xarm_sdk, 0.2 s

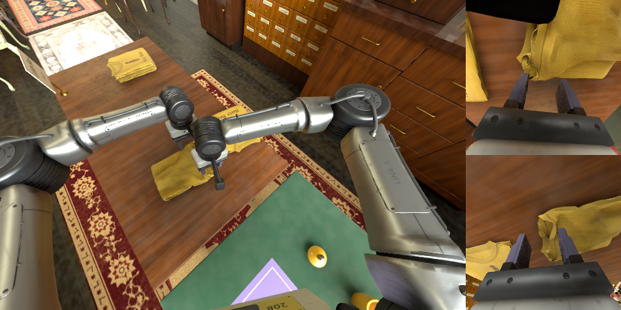R 433 31 80, 1 12 -99, -34 93 11, 50. L 544 102 75, -7 9 -99, -33 94 11, 50. Base. Head -10 64. Camera 221 -11 568, 43 -8 -90, -17 -98 0
right.set_servo_cartesian([433.2, 30.8, 80.0, 173.5, 2.7, -160.5])
right.set_gripper_position(451)
left.set_servo_cartesian([543.7, 101.9, 75.5, 173.6, -2.0, -160.4])
left.set_gripper_position(450)
base.move(0.0, 0.0, 0.0)
head.move(-10.0, 64.0)

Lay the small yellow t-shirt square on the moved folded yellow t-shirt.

right.set_servo_cartesian([432.4, 37.2, 64.3, 172.1, 2.4, -161.1])
left.set_servo_cartesian([551.8, 84.7, 63.1, 172.3, -2.2, -160.2])
head.move(-10.2, 63.9)
